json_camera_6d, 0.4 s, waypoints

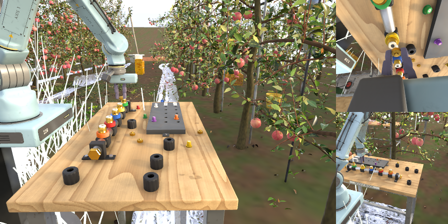R -200 -66 863, 0 95 30, 100 -1 1, 18. Camera 1155, 0 -95 -30
{"arm": {"position": [-0.200, -0.066, 0.863], "rotation": [-0.010, -0.300, 0.954, 1.000, -0.007, 0.008], "gripper": 0.018}}

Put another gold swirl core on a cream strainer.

{"arm": {"position": [-0.208, -0.062, 0.866], "rotation": [-0.011, -0.302, 0.953, 1.000, -0.004, 0.010], "gripper": 0.008}}
